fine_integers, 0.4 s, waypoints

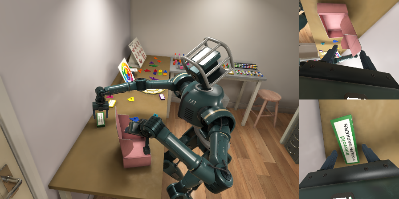R 626 -322 43, 7 1 -100, -100 -2 -7, 77. L 463 199 317, 21 -69 -70, 93 -8 35, 70. Base. Camera 581 869 916, -22 -82 -52, -97 23 5
62564,-32202,4309,-22039,21582,-620,7694,46307,19941,31659,18539,14822,-3701,6968,0,0,0

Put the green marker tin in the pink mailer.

62834,-32181,1824,-22039,21542,-659,7246,46297,19936,31663,18536,14817,-3704,6969,-5,27,-2
